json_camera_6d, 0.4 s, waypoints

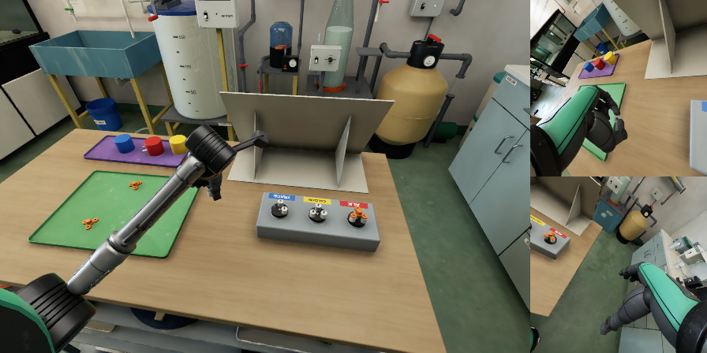R 417 92 301, 1 75 66, 29 -63 72, 96, tips 15 -12 123, 21 106 124, 4 106 125, -13 107 122, -28 104 102. L -127 38 602, 0 75 67, 53 57 -63, 3, tips 18 -33 107, 18 -57 108, 6 -45 63, -10 -43 56, -22 -42 51. Base. Head 17 39. Camera 531, -1 -75 -66
{"right": {"position": [0.417, 0.092, 0.301], "rotation": [-0.956, -0.182, 0.229, 0.292, -0.631, 0.719], "gripper": 0.096, "thumb": [0.015, -0.012, 0.123], "index": [0.021, 0.106, 0.124], "middle": [0.004, 0.106, 0.125], "ring": [-0.013, 0.107, 0.122], "little": [-0.028, 0.104, 0.102]}, "left": {"position": [-0.127, 0.038, 0.602], "rotation": [0.848, -0.351, 0.396, 0.529, 0.565, -0.633], "gripper": 0.003, "thumb": [0.018, -0.033, 0.107], "index": [0.018, -0.057, 0.108], "middle": [0.006, -0.045, 0.063], "ring": [-0.010, -0.043, 0.056], "little": [-0.022, -0.042, 0.051]}, "base": [0.000, 0.000, 0.000], "head": [0.301, 0.681]}

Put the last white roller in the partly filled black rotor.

{"right": {"position": [0.417, 0.092, 0.300], "rotation": [-0.956, -0.182, 0.228, 0.292, -0.632, 0.718], "gripper": 0.096, "thumb": [0.015, -0.012, 0.123], "index": [0.021, 0.106, 0.124], "middle": [0.004, 0.106, 0.125], "ring": [-0.013, 0.107, 0.122], "little": [-0.028, 0.104, 0.102]}, "left": {"position": [-0.030, 0.041, 0.585], "rotation": [0.900, -0.293, 0.323, 0.436, 0.599, -0.671], "gripper": 0.000, "thumb": [0.018, -0.039, 0.103], "index": [0.019, -0.051, 0.105], "middle": [0.006, -0.045, 0.063], "ring": [-0.010, -0.043, 0.055], "little": [-0.021, -0.041, 0.051]}, "base": [0.000, 0.000, 0.000], "head": [0.300, 0.680]}
